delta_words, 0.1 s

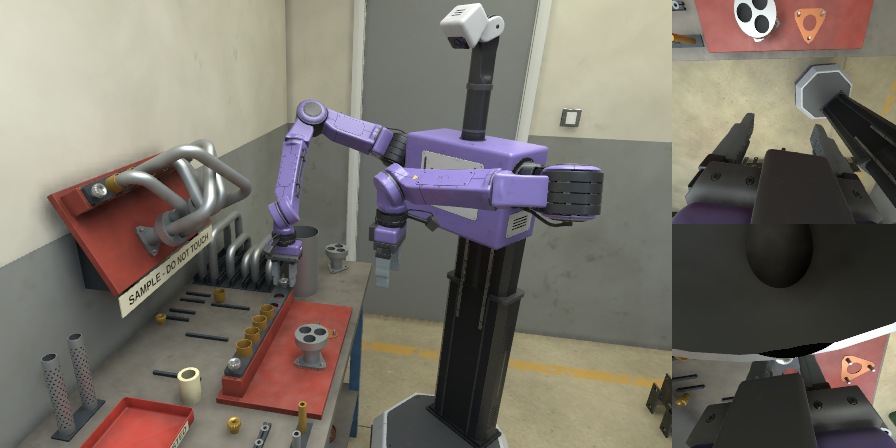R -137 627 1154, -1 100 -1, 98 1 -19, 37. L 129 472 913, 0 100 0, 38 0 92, 81. Base. Camera 1523, 1 36 93, 100 -2 0

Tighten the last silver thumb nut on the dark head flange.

R right 0 ccw 1 close 23 L right 0
